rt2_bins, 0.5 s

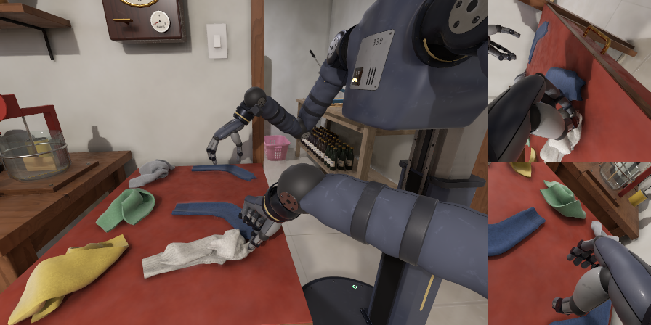R 467 -170 908, 0 -1 -100, 98 18 0, 66, tips 15 6 124, 21 87 125, 4 87 125, -12 88 121, -27 88 110. L 398 152 829, 45 -2 -90, 4 100 0, 0, tips 15 -38 124, 16 -54 125, 7 -45 62, -10 -43 56, -22 -42 51. Base. Camera 417 548 1161, -1 -94 -35, -100 2 -3

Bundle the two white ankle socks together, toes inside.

0 128 128 128 128 128 128 79 128 128 128 128 128 128 128 128 128 128 128 128 128 128 128 115 139 156 129 158 107 255 128 128 128 128 128 128 128 128 128 128 128 128 128 128 128 128 128 128
